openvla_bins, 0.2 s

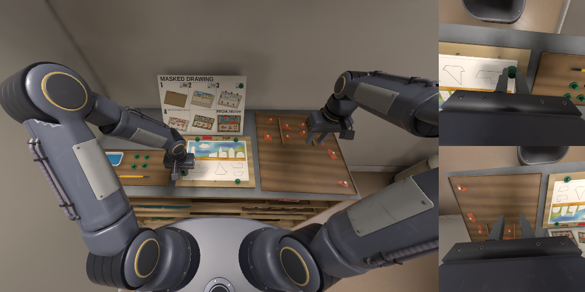R 328 -18 612, 0 56 83, -100 0 0, 30. L -151 110 754, 0 56 83, -100 -2 1, 14. Base. Head 0 56. Camera 769, 0 -56 -83

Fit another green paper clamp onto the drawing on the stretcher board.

128 128 128 128 128 128 70 147 135 124 128 128 128 0 128 128 128 128 128
